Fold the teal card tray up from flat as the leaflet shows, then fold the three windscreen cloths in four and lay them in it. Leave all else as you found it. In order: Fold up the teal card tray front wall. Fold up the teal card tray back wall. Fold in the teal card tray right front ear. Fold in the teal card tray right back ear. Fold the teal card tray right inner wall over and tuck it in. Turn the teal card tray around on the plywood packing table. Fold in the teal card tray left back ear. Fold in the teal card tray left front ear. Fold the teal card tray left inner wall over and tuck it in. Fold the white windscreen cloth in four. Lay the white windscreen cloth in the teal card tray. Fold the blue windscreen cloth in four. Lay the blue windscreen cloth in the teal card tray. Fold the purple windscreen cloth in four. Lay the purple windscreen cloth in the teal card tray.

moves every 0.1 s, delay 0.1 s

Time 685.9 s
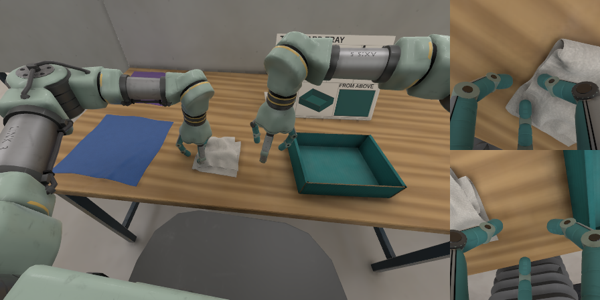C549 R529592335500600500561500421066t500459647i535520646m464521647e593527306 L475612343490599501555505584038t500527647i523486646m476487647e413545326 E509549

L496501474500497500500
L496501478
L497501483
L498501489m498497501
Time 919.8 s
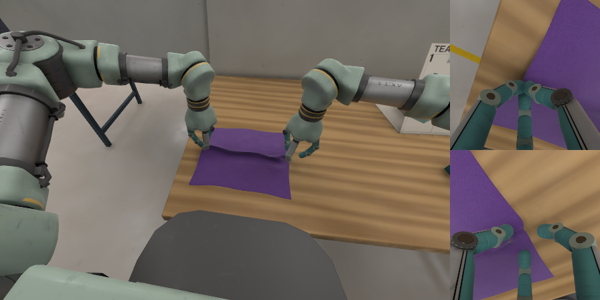C549 R555609340500600500537500407037t500474646i523514647m477513646e610542297 L483609350500600500562500578000t500505647i505496648m491494647e419535325 E509549

R499500499
R499502499
R499505499
R499509499
R499511499
R499512499
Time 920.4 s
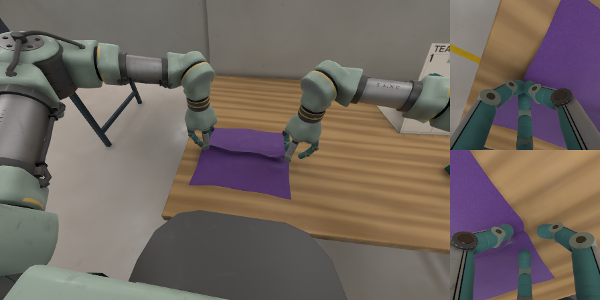C549 R555611340500600500536500407037t500474646i523514647m477513646e610544298 L483609350500600500562500578000t500505647i505496648m491494647e419535325 E509549

R499512499
R499512499
R499510499
R499507499
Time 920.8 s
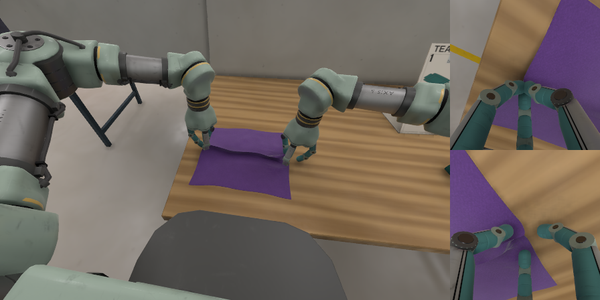C549 R555615340500600500537500407037t500474646i523514647m477513646e610546298 L483609350500600500562500578000t500505647i505496648m491494647e419535325 E509549

hold
hold
Ri500499500m500500501
Rt500500501
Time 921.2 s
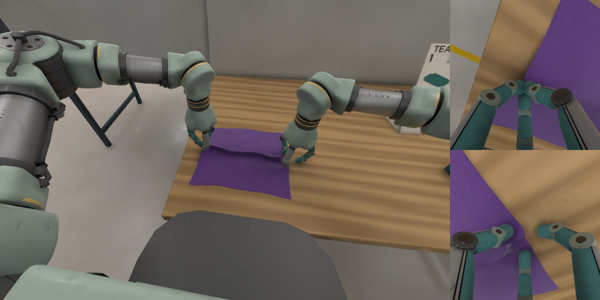C549 R554616340500600500536500407036t500475647i523513647m478513646e610547298 L483609351500600500562500578000t500505647i505496648m491494647e419535325 E509549

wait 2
Rt500508500m505497501
Rt500512498m510494496 L500498499
Rt500514497m511493495
Rt500514495m511493495
Rt500514495m510494494
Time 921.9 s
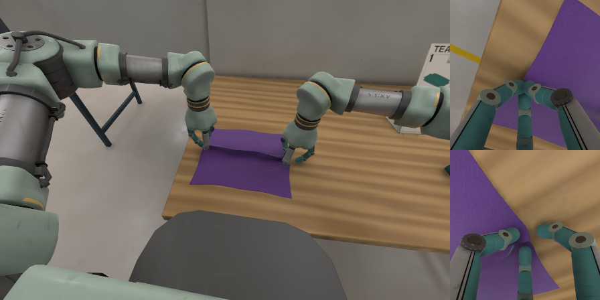C549 R554616340500600500536500407020t500487645i522513646m487508643e610547298 L483609351500600500562500578000t500505647i505496648m491494647e419535325 E509549

Rt500513495m509495495
Rt500513494m509494494
Rt500514493m508493495
hold
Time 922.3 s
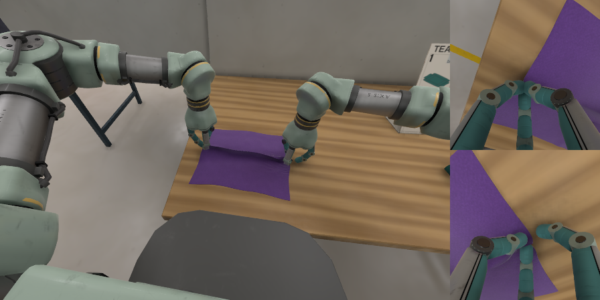C549 R554616340500600500536500407012t500496643i522512646m491509642e610547298 L483609350500600500562500578000t500505647i505496648m491494647e419535325 E509549

Rm508492495
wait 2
R500499499
R500498499
R500495500
R500491500 L499498499
R500485500 L499497499
R500481499 L499495498
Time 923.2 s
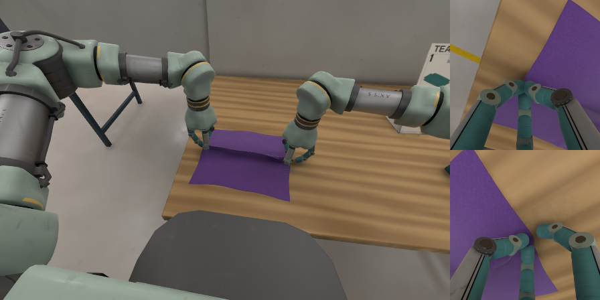C549 R554615341500600500537500407012t500497643i523513647m491510642e610546298 L483609350500600500562500578000t500505647i505497648m491494647e419535325 E509549

R500477499 L500492498
R500474499 L500488499
R500469499 L500481499
R500464499 L500472499
